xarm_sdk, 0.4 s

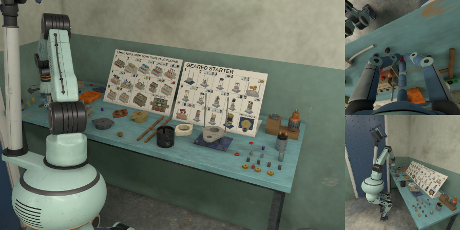R 291 417 43, 0 0 -100, 78 62 0, 8, tips 0 -12 146, 10 6 146, -11 6 146. Base. Camera -873 -811 783, 81 38 -44, 43 -90 1
arm.set_servo_cartesian([291.4, 416.6, 43.2, -179.7, 0.1, 128.5])
arm.set_gripper_position(49)
arm.move_thumb(0.0, -12.4, 145.8)
arm.move_index(9.9, 5.6, 146.1)
arm.move_middle(-10.7, 6.2, 145.9)
base.move(0.0, 0.0, 0.0)

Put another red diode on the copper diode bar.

arm.set_servo_cartesian([288.6, 351.6, 69.1, -179.8, -0.3, 156.3])
arm.set_gripper_position(0)
arm.move_thumb(0.0, -6.9, 142.9)
arm.move_index(2.0, 1.4, 141.4)
arm.move_middle(-2.4, 0.8, 141.1)
